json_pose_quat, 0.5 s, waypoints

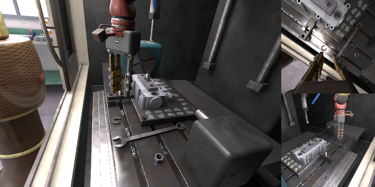R 562 -382 160, -1 1 -100, 64 -77 -1, 35. Camera 494 -785 359, 29 84 -47, 96 -28 8
{"arm": {"position": [0.562, -0.382, 0.160], "rotation": [0.004, -0.941, -0.338, 0.004], "gripper": 0.035}}

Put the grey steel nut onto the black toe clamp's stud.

{"arm": {"position": [0.630, -0.528, 0.110], "rotation": [-0.003, -0.917, -0.399, 0.000]}}
